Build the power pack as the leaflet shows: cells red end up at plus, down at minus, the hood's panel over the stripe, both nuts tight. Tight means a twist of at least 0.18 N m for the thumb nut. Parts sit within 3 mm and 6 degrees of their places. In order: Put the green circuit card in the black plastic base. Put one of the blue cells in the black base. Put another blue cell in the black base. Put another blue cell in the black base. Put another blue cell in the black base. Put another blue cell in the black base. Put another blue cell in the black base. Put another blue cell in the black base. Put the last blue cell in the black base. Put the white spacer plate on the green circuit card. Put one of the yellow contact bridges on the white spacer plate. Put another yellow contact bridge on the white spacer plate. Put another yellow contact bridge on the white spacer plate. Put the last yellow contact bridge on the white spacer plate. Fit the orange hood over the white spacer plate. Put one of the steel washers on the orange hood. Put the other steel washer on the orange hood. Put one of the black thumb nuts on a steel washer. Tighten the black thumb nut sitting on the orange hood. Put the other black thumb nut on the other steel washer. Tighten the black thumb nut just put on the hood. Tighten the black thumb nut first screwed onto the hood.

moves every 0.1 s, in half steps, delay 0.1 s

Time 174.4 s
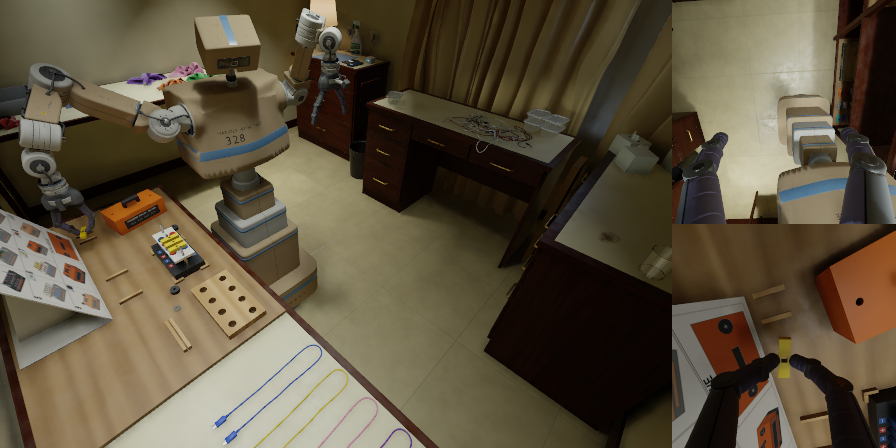C539 R315669437500600500589500545010t500487646i500513647e306577488 L502612532500600500429500430126t500575646i500426647e484552585

R507536509500520500500
R507548509500524500500
R506548506498522500500
R504540506
R502528506500504500500
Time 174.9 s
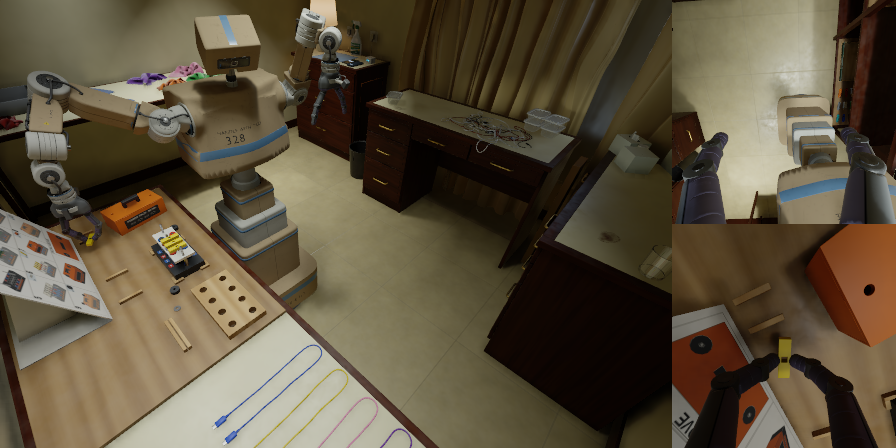C539 R316679439500600500596500529010t500487646i500513647e303584486 L502612532500600500429500430126t500575646i500426647e484552585

R502514504
R500504502
hold
R500496502498500500500
hold
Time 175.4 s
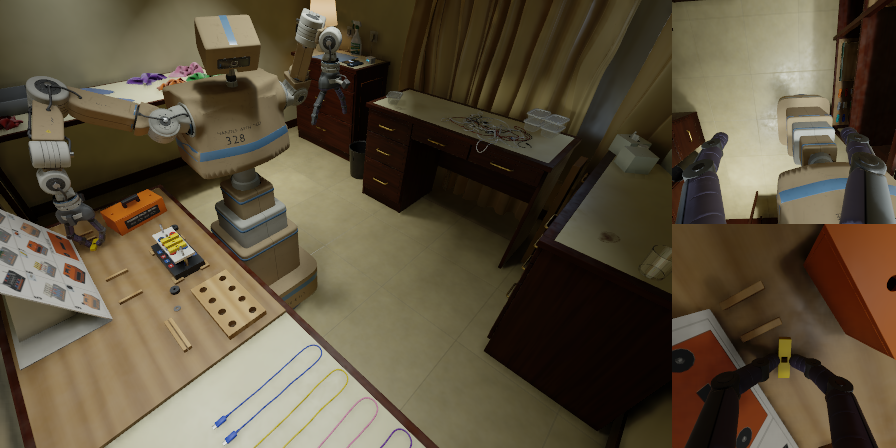C539 R316683439500600500596500529010t500487646i500513647e303585485 L502612532500600500429500430126t500575646i500426647e484552585

hold
Rt500504498i500493497
Rt500501499i500498499
Rt500499500i500501500
Rt500497500i500504500
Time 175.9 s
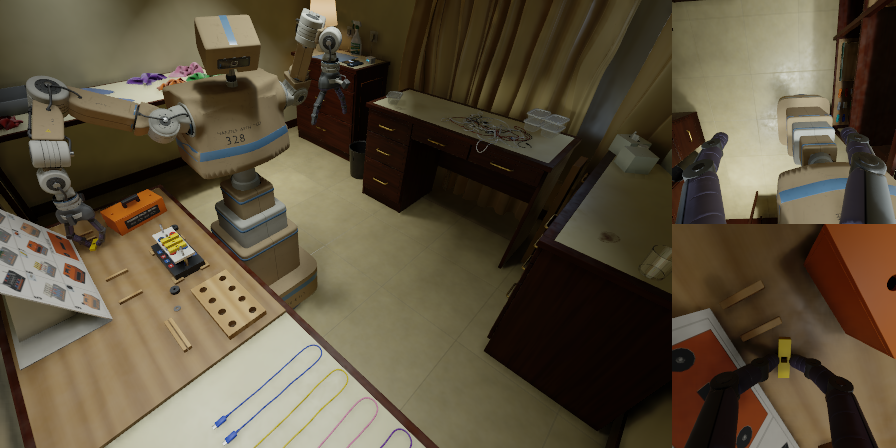C539 R316683439500600500596500529011t500486646i500514647e303585485 L502612532500600500429500430126t500575646i500426647e484552585

Rt500495500i500505500
Rt500483500i500516500
Rt500478500i500521500
Rt500482500
hold
